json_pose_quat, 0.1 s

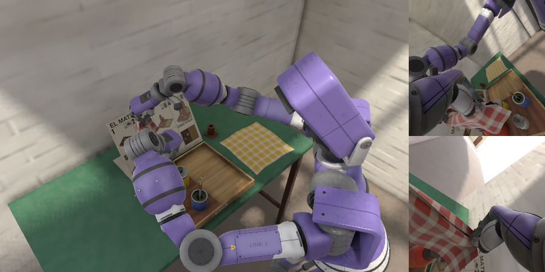R 675 -92 416, 25 -22 -94, 81 59 8, 0, tips 16 40 122, 22 47 124, 4 48 126, -13 47 122. L 514 38 417, 23 -22 -95, 35 93 -13, 0, tips 14 -37 123, 21 -48 125, 4 -46 125, -13 -48 122. Base. Camera 196 664 1154, 22 -69 -68, -95 -31 0
{"right": {"position": [0.675, -0.092, 0.416], "rotation": [0.162, 0.453, 0.876, -0.040], "gripper": 0.000, "thumb": [0.016, 0.040, 0.122], "index": [0.022, 0.047, 0.124], "middle": [0.004, 0.048, 0.126], "ring": [-0.013, 0.047, 0.122]}, "left": {"position": [0.514, 0.038, 0.417], "rotation": [0.137, 0.166, 0.972, -0.092], "gripper": 0.000, "thumb": [0.014, -0.037, 0.123], "index": [0.021, -0.048, 0.125], "middle": [0.004, -0.046, 0.125], "ring": [-0.013, -0.048, 0.122]}, "base": [0.000, 0.000, 0.000]}

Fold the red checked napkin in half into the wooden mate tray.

{"right": {"position": [0.675, -0.091, 0.416], "rotation": [0.163, 0.453, 0.876, -0.040], "thumb": [0.020, 0.069, 0.107], "index": [0.018, 0.027, 0.114], "middle": [0.005, 0.037, 0.119], "ring": [-0.013, 0.048, 0.122]}, "left": {"position": [0.513, 0.039, 0.417], "gripper": 0.001, "thumb": [0.020, -0.070, 0.106], "index": [0.018, -0.027, 0.114], "middle": [0.005, -0.036, 0.119], "ring": [-0.013, -0.047, 0.122]}, "base": [-0.007, -0.033, 0.000]}
